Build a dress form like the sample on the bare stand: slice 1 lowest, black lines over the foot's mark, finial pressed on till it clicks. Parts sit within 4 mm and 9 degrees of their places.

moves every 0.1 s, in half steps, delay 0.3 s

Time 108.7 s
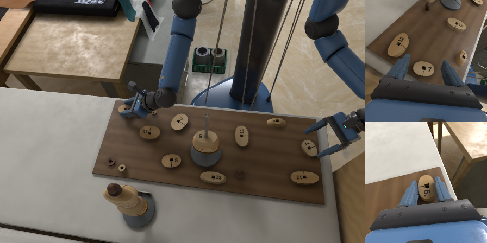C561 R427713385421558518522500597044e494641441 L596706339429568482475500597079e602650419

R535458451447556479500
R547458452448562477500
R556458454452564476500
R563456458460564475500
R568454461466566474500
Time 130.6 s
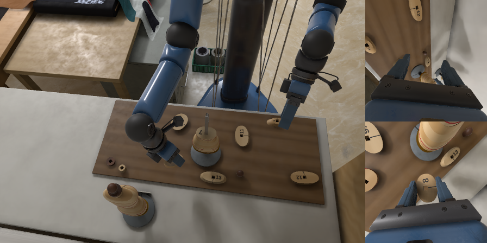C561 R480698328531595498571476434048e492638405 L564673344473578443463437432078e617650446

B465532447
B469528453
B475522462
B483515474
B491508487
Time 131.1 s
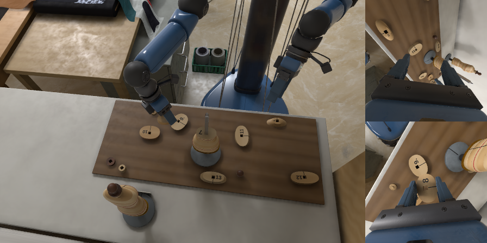C561 R475696367529595491557475422048e500638439 L560672366462577449451436441078e631650454

hold
hold
hold
hold
hold
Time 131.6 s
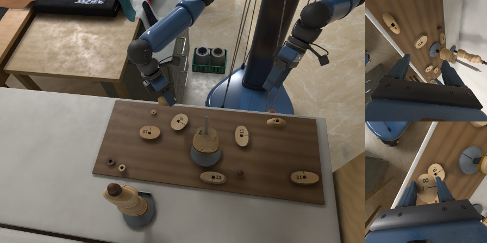C561 R475696382528595489550475417048e506638452 L560672374458577452446436445078e638650456

R507486494500482508500
R507474480500460516500
R510456468500442523500
R515444463501432529500
R520432459503426532500
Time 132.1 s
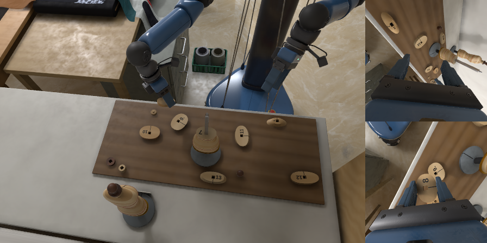C561 R474696381527596490555477420048e506638451 L559672374458577452446436445078e637650456

R528424459503424532500
R532422458504424532500
R532420456504426532500
R529420453507428533500
R526418450509428533500
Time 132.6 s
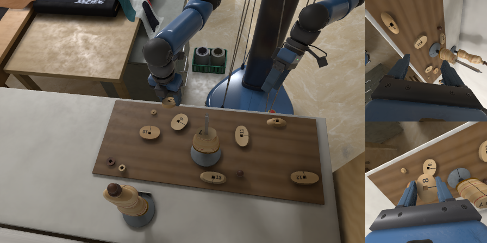C561 R479680371502600501596499471048e512635442 L559672373458577452446437445078e638650456

R523416448515430531500
R523414446518434530500
R529418447524434529500
R534424448531434525500
R540442450539436523500
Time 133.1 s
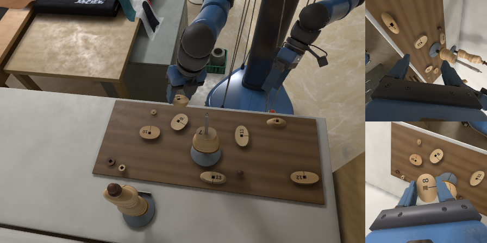C561 R487657358470596499588527540048e520629431 L559672374458577452446436445078e638650456

R545462453543438520500
R548486462541446514500
R543506474536458509500
R531518485526470505500
R521522494518480504500
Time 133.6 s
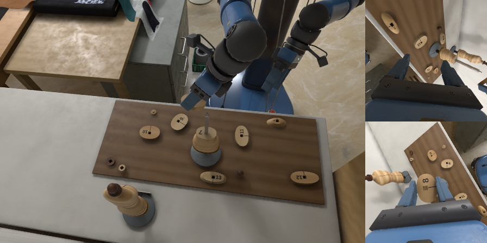C561 R497640343449586503540520589048e530616417 L559672374458577452446436445078e638650456

R510514499
R502504499502498499500
hold
hold
hold
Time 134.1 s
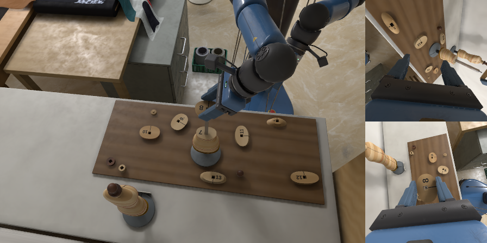C561 R505643339443582508515500599048e536611413 L559672373458577452446436445078e638650456

hold
hold
R499498502
hold
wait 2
R499508498500498500500
